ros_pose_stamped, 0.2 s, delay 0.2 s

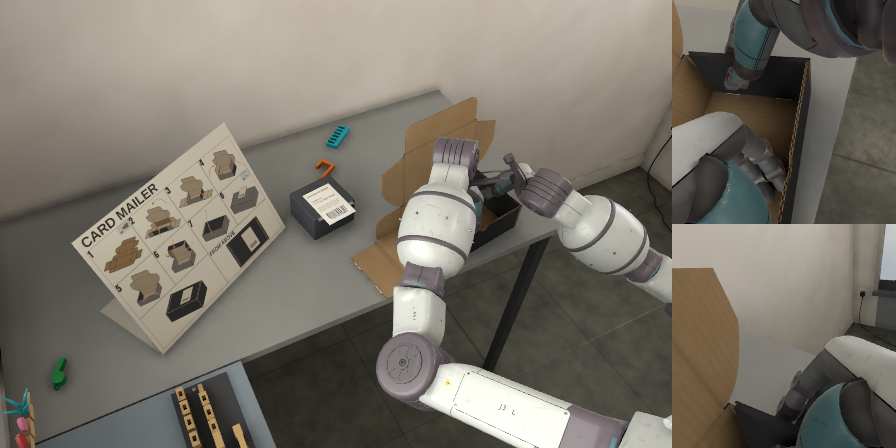R 874 -27 45, 55 35 -76, 40 -91 -12, 11, tips 22 42 151, 30 72 152, 6 74 151. L 754 112 39, -48 20 -85, -60 63 49, 58, tips 22 -17 153, 29 -96 154, 6 -93 153. Base. Camera 91 745 1081, 61 -27 -75, -41 -91 0
right_pose: {position: {x: 0.8742, y: -0.0273, z: 0.0453}, orientation: {x: -0.922, y: -0.175, z: -0.320, w: 0.128}}
right_gripper: {position: 0.0107}
right_thumb: {thumb_x: 0.0223, thumb_y: 0.0418, thumb_z: 0.1512}
right_index: {index_x: 0.0299, index_y: 0.0719, index_z: 0.1524}
right_middle: {middle_x: 0.0059, middle_y: 0.0740, middle_z: 0.1510}
left_pose: {position: {x: 0.7539, y: 0.1121, z: 0.0385}, orientation: {x: 0.382, y: -0.884, z: -0.194, w: 0.187}}
left_gripper: {position: 0.0577}
left_thumb: {thumb_x: 0.0218, thumb_y: -0.0166, thumb_z: 0.1533}
left_index: {index_x: 0.0294, index_y: -0.0960, index_z: 0.1545}
left_middle: {middle_x: 0.0065, middle_y: -0.0934, middle_z: 0.1526}
base: {forward: 0.0000, left: 0.0000, turn_left: 0.000}

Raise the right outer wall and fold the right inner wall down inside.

right_pose: {position: {x: 0.8790, y: -0.0335, z: 0.0394}, orientation: {x: -0.913, y: -0.190, z: -0.313, w: 0.180}}
right_gripper: {position: 0.0004}
right_thumb: {thumb_x: 0.0252, thumb_y: 0.0680, thumb_z: 0.1420}
right_index: {index_x: 0.0297, index_y: 0.0587, index_z: 0.1472}
right_middle: {middle_x: 0.0059, middle_y: 0.0730, middle_z: 0.1510}
left_pose: {position: {x: 0.7538, y: 0.1140, z: 0.0313}, orientation: {x: 0.383, y: -0.881, z: -0.202, w: 0.193}}
left_gripper: {position: 0.0591}
left_thumb: {thumb_x: 0.0209, thumb_y: -0.0172, thumb_z: 0.1532}
left_index: {index_x: 0.0294, index_y: -0.0969, index_z: 0.1547}
left_middle: {middle_x: 0.0060, middle_y: -0.0971, middle_z: 0.1541}
base: {forward: 0.0001, left: 0.0000, turn_left: 0.000}
